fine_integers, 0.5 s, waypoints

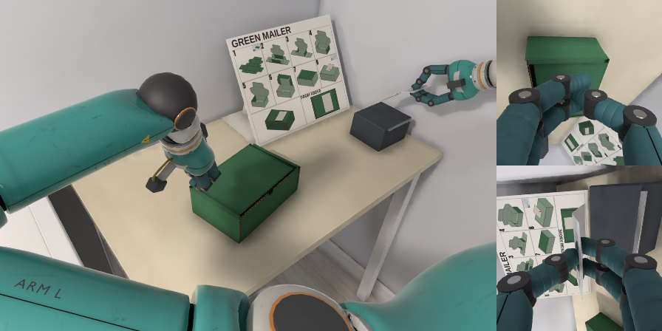R 679 -317 189, 77 30 -56, -52 -20 -83, 0, tips 0 -7 144, 12 5 146, -12 5 146. L 474 265 182, 41 -15 -90, 73 65 22, 0, tips 0 0 141, 12 3 143, -12 3 143. Base. Camera -22 301 617, 75 -19 -64, -24 -97 2
67867,-31714,18908,-18501,12747,-6698,0,0,-713,14445,1152,492,14591,-1151,475,14561,47447,26532,18166,11555,24306,550,0,0,-29,14091,1151,283,14306,-1152,275,14317,0,0,0

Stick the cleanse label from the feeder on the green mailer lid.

62879,-12817,18155,-19044,11663,-6156,27,0,1087,13445,1152,-908,13891,-1151,-938,13845,51051,24885,17589,11552,24304,552,0,0,-2126,12593,1151,2052,13218,-1151,2055,13225,-1,6,-6
